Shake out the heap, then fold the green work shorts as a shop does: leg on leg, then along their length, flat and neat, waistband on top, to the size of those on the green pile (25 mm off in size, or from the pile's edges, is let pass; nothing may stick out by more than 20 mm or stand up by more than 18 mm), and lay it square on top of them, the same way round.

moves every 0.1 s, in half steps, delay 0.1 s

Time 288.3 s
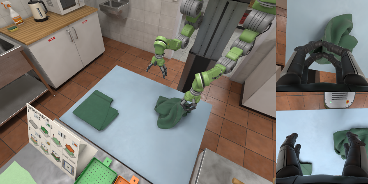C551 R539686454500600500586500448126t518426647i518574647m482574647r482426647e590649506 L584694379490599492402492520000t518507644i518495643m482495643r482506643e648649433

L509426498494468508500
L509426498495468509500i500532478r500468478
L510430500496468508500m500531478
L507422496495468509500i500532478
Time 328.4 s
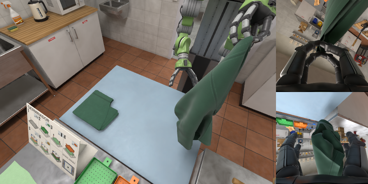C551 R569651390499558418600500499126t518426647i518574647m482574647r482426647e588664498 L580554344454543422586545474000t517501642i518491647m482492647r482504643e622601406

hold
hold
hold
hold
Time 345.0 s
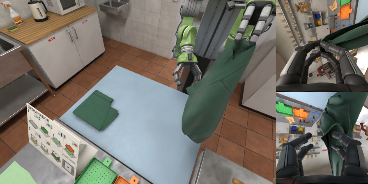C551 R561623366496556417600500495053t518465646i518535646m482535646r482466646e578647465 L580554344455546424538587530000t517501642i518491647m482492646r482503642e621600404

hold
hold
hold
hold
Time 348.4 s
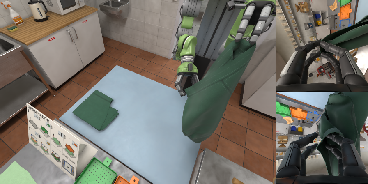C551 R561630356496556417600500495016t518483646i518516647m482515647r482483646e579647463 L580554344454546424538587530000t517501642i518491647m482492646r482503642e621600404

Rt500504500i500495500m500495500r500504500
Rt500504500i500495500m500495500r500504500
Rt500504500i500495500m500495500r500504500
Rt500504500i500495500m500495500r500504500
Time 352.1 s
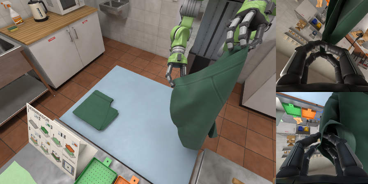C551 R545623365488556418599500485000t518492648i518507648m482505648r482491648e573645464 L578559343454546424583553482000t517501642i518491647m482492647r482503642e622604406

R475486517500506500500 L500506504483516473500
R476486519500504500500 L500506504484516474500
R478486518500504500500 L502506503484516474500
R481484514500506500500 L501508502484514474500
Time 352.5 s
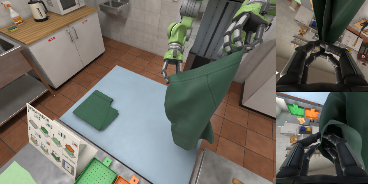C551 R539620369485556419598500481000t518492648i518507648m482505648r482491648e571644465 L578561343455546424589529465000t517501642i518491647m482492646r482503642e623606407

R481482511500506500500 L501508502485514476500
R481480511500506500500 L499508503488514477500
R481480511500506500500 L499506503488516477500
R481482511501506502500 L499508503485516476500
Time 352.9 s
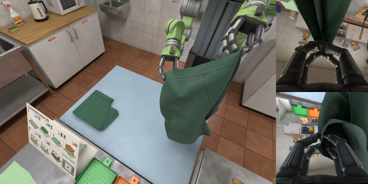C551 R535616371482556419597500478000t518492648i518507648m482505648r482491648e569642464 L577564343455547424588512455000t517501642i518491647m482492647r482503642e624607408

R481482511 L500508504485514476500
R482480513500504500500 L500508504487514478500
R482480513500506500500 L500506504487514478500
R482480513500506500500 L502508503487514475500
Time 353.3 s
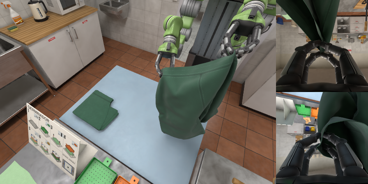C551 R530612373478557420597500474000t518492648i518507648m482505648r482491648e566639463 L577566343455547424582489444000t517501642i518491647m482492647r482503642e624608409

R481482511500506500500 L499508503487516475500
R479482512500506500500 L499508503485516476500
R479480512500506500500 L501506502487514478500
R482480513500506500500 L500508504487514478500
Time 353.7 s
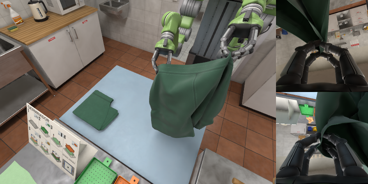C551 R526609375476557421595500470000t518492648i518507648m482505648r482491648e564637462 L576568343455548425573472438000t517501642i518491647m482492647r482504643e625609409

R482480513 L502508503485516476500
R482482513500504500500 L502508503487516475500
R481480511501506502500 L501508502487514475500
R483480510501506502500 L499508503487514478500
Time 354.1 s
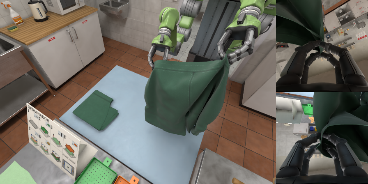C551 R521605377472557423594500467000t518491648i518506648m482505648r482491648e562634462 L576571343455549425557451434000t517501642i518491647m482492647r482503643e625610410

R483480510500506500500 L501508502487514478500
R483478510500506500500 L501508502485516476500
R487474510500506500500 L499512503485516476500
R489472509500508500500 L500512504485516476500
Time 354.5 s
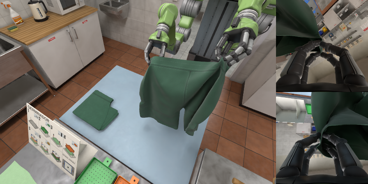C551 R517601379470557424593500463000t518491648i518506648m482505648r482491648e559630461 L575573343455549425542438434000t517501642i518491647m482492647r482503642e626612411

R486470508500508500500 L502512503486516473500
R488470507500506500500 L501512502486516473500
R488470507500506500500 L501512502487518475500
R488470507500508500500 L501514502487518475500
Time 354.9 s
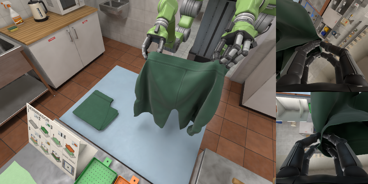C551 R514595380466558426591500459000t518491648i518506648m482505648r482491648e557625459 L575576343456551426520425437000t517501642i518491647m482492647r482503642e627613412

R488472507498508501500 L501514502485516476500
R488472507499506503500 L501512502485516476500
R489470509501506502500 L499512503485516476500
R489468509500508500500m500457466 L499512503487518475500
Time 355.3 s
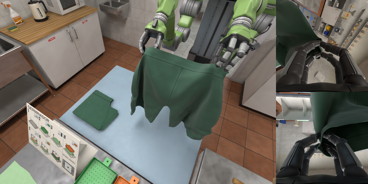C551 R510590381462558427589500454000t518491648i518506648m482505648r482491648e556621457 L574579343456551426498417444000t517501642i518491647m482492647r482503642e628615413

R486470508500508500500 L499512503486518473500
R486472508498506501500 L501512502484516474500
R491474508498506501500 L501514502487514478500
R494482506 L501506502492510486500
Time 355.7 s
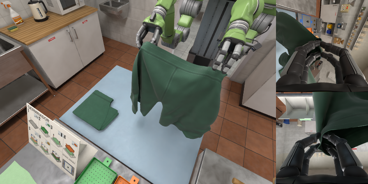C551 R507584382459557429586500450000t518491648i518506648m482505648r482491648e554616456 L573582343457552426476415454000t517501642i518491647m482492647r482503642e628617414

R501492502500502500500
R504496502 L504498502
hold
hold
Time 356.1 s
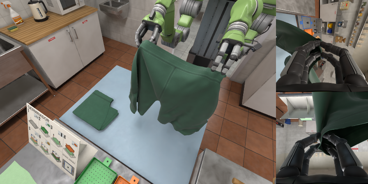C551 R507583382458557430586500449000t518491648i518506648m482505648r482491648e554615456 L573583343457552427473415455000t517501642i518491647m482492647r482503642e629617415

hold
hold
L504498502
hold
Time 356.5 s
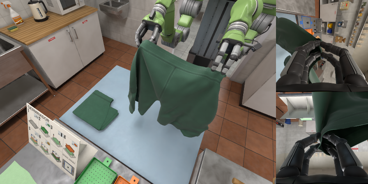C551 R507583382458557430586500449000t518491648i518506648m482505648r482491648e554615456 L573583343457552427473415455000t517501642i518491647m482492647r482503642e629617415

R505496504
hold
hold
hold
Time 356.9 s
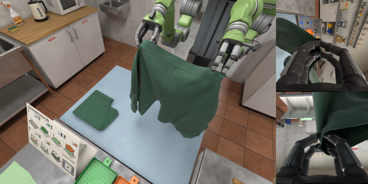C551 R507583382458557430586500449000t518491648i518506648m482505648r482491648e554615456 L573583343457552427473415455000t517501642i518491647m482492647r482503642e629617415

hold
hold
hold
hold
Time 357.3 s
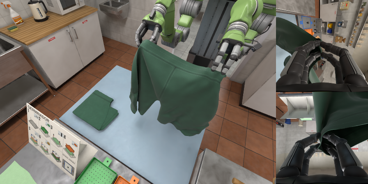C551 R507583382458557430586500449000t518491648i518506648m482505648r482491648e554615456 L573583343457552427473415455000t517501642i518491647m482492647r482503642e629617415

hold
hold
hold
hold
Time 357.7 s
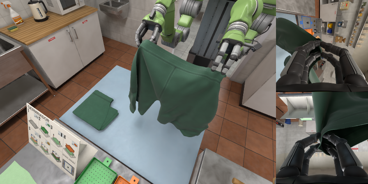C551 R507583382458557430586500449000t518491648i518506648m482505648r482491648e554615456 L573583343457552427473415455000t517501642i518491647m482492647r482503642e629617415

hold
hold
hold
hold
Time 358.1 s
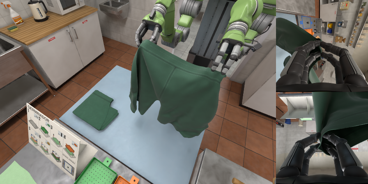C551 R507583382458557430586500449000t518491648i518506648m482505648r482491648e554615456 L573583343457552427473415455000t517501642i518491647m482492647r482503642e629617415

hold
hold
hold
hold
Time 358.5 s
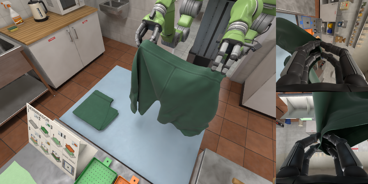C551 R507583382458557430586500449000t518491648i518506648m482505648r482491648e554615456 L573583343457552427473415455000t517501642i518491647m482492647r482503642e629617415

hold
hold
hold
hold
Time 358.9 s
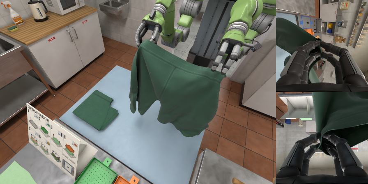C551 R507583382458557430586500449000t518491648i518506648m482505648r482491648e554615456 L573583343457552427473415455000t517501642i518491647m482492647r482503642e629617415

hold
hold
hold
hold
hold
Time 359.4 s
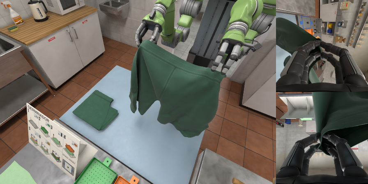C551 R507583382458557430586500449000t518491648i518506648m482505648r482491648e554615456 L573583343457552427473415455000t517501642i518491647m482492647r482503642e629617415

hold
hold
hold
R491498494 L503498486
R476490480 L498490466
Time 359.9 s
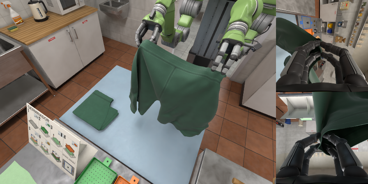C551 R507583382458557430586500449000t518491648i518506648m482505648r482491648e554615456 L573583343456552427473415455000t517501642i518491647m482492647r482503642e629617414

R463454450e468446459 L480454440
R457422430 L464422429
R472438449 L474438450
R497486490 L497484490
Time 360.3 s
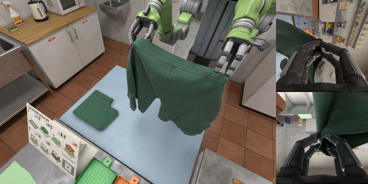C551 R498573371458558430586500449000t518491648i518506648m482505648r482491648e548601448 L568572330457553427473415455000t517501642i518491647m482492647r482503642e625602406

R531546547 L528546546
R555594591 L554596589
R565622608 L566624605
R552592581 L552594581
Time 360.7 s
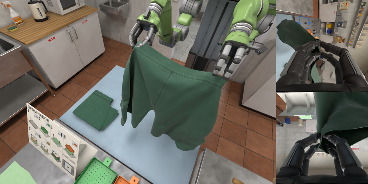C551 R504586381458557429586500449000t518491648i518506648m482505648r482491648e554622458 L574586340456551426474414456000t517501642i518491647m482492647r482503642e632623416

R525544534 L524546535r500469479
R487478475 L489480474
R456422424 L456422424
R440382398 L442380400
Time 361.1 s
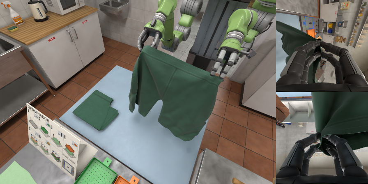C551 R507590386458557429586500449000t518491648i518506648m482505648r482491648e553619456 L577590344456551426474414456000t517501642i518491647m482491647r482503642e631620414

R448384410 L449382412
R477424458 L477424458
R510482513 L509482511
R541552564 L538552563
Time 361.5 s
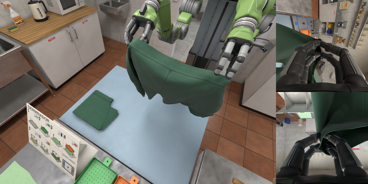C551 R497573369459559430586500449000t518491648i518506648m482505648r482491648e548602448 L567573328457553427473415454000t517501642i518491647m482491647r482503642e626604407

R558602596 L559602593
R561624601 L562624598
R542588566 L542588566
R517534520 L514536519
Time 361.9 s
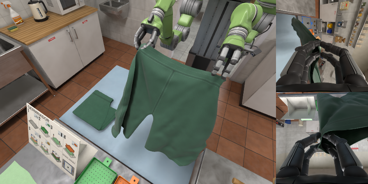C551 R509594389458556429586500449000t518491648i518506648m482505648r482491648e556628461 L578594348456551426474414456000t517501642i518491647m482491647r482503642e635628420

R481466465 L480466463
R454410420 L454408420
R443374402 L443374402
R455388422 L455390422
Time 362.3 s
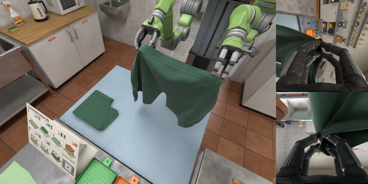C551 R502583378458558430586500449000t518491648i518506648m482505648r482491648e550609451 L572582337457552427473415455000t517501642i518491647m482492647r482503642e627610410

R482436466 L485434467
R514500519 L515498521
R544564569 L543566570
R559610597 L558612596
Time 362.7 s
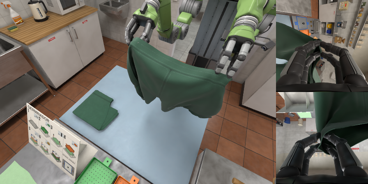C551 R499576373458558430586500449000t518491648i518506648m482505648r482491648e550610451 L569575332457552427473415455000t517501642i518491647m482492647r482503642e628611410

R559618597 L560620595
R537578562 L538578559
R511522514 L510524513
R480458463 L480460463
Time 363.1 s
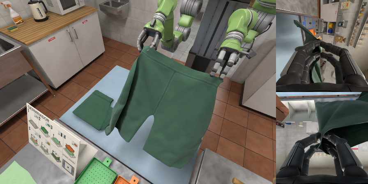C551 R509595390458556429586500449000t518491648i518506648m482505648r482491648e556628461 L579594348456551426474414456000t517501642i518491647m482492647r482503642e635628420

R463420436 L463420436
R474432453 L475432452
R494470487 L494470487
hold
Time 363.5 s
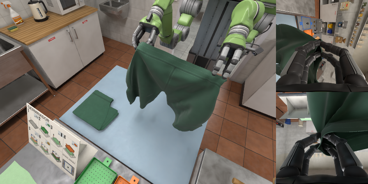C551 R503584379458558430586500449000t518492648i518506648m482505648r482491648e552615454 L572584337457553427473415455000t517501642i518491647m482492647r482503642e629615413

hold
hold
hold
hold
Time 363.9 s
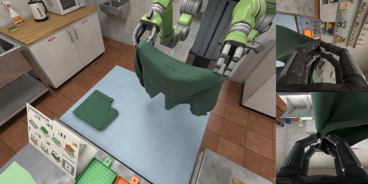C551 R504583381458557429586500449000t518491648i518506648m482505648r482491648e552615454 L574582340456552426473414456000t517501642i518491647m482492647r482503642e629615413

hold
R501500497
R503498501
R503498501
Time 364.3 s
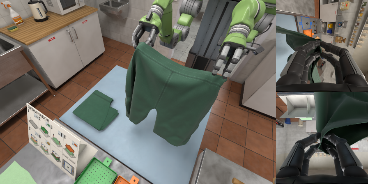C551 R503584379458558430586500449000t518491648i518506648m482505648r482491648e552615454 L573583338457552427473415455000t517501642i518491647m482491647r482503642e629616413

hold
hold
hold
hold
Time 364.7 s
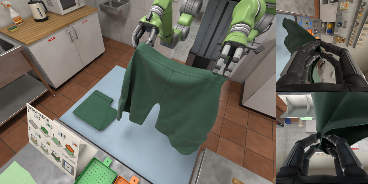C551 R503584379458557430586500449000t518491648i518506648m482505648r482491648e552615454 L573583339457552426473415455000t517501642i518491647m482491647r482503642e629616413

hold
hold
hold
hold
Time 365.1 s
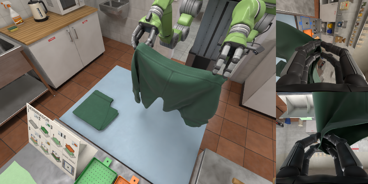C551 R503584379458557430586500449000t518491648i518506648m482505648r482491648e552615454 L573583339456552427473415455000t517502643i518492647m482491647r482503642e629616413

hold
hold
hold
hold
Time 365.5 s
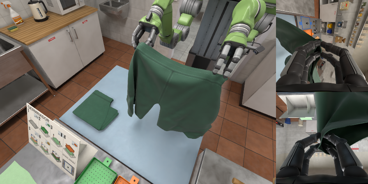C551 R503584379458557430586500449000t518491648i518506648m482505648r482491648e552615454 L573583339457552427473415455000t517502643i518492647m482491647r482503642e629616413

hold
hold
hold
hold
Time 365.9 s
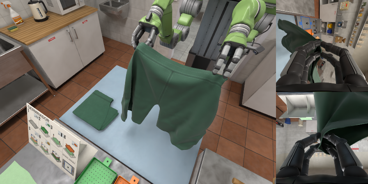C551 R503584379458557430586500449000t518491648i518506648m482505648r482491648e552615454 L573583339457552427473415455000t517502643i518492647m482491647r482503642e629616413

hold
hold
hold
L504498502
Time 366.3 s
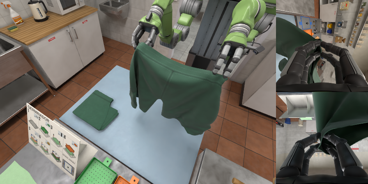C551 R503584379458557430586500449000t518491648i518506648m482505648r482491648e552615454 L573583339457552426473415455000t517502643i518492647m482491647r482503642e629616413

hold
hold
hold
hold
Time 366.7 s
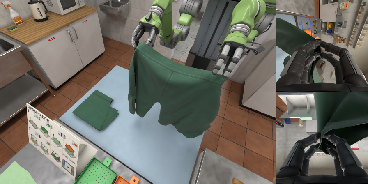C551 R503584379458557430586500449000t518491648i518506648m482505648r482491648e552615454 L573583339457552426473415455000t517502643i518492647m482491647r482503642e629616413

hold
hold
hold
hold
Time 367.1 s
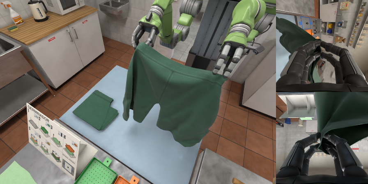C551 R503584379458557430586500449000t518491648i518506648m482505648r482491648e552615454 L573583339457552427473415455000t517502643i518492647m482491647r482503642e629616413

hold
Lm500540470
hold
hold
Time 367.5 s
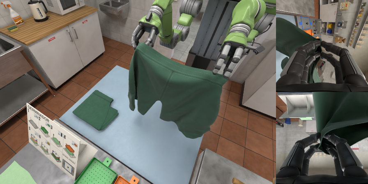C551 R503584379458557430586500449000t518491648i518506648m482505648r482491648e552615454 L573582339456552427473415455000t518504644i518493646m482492647r482503642e630615413

hold
L501496497m500539471
Li500542469
hold
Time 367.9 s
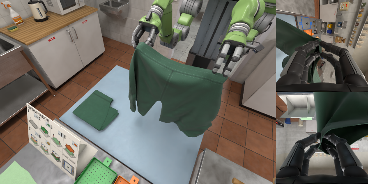C551 R503584379458557430586500449000t518491648i518506648m482505648r482491648e552615454 L573582339457552426473415455000t518501642i518491647m482491647r482502642e629615413

hold
L507496508
L504496507498500501500
hold
